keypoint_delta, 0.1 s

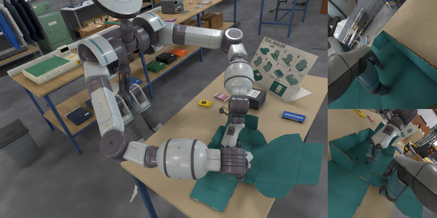R 204 810 537, 13 99 -9, 55 0 84, 0, tips 23 48 132, 28 66 135, 9 55 79. L 202 850 679, 20 97 -17, 62 1 79, 45, tips 20 -7 153, 22 -90 153, 9 -54 91. Base. Camera 1673, -10 60 80, 99 17 0

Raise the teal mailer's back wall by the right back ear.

R477507513511498489515497497t503515493i503485491m500501500 L502521497502500508497502500t502496500i499485501m500500500 B500500500
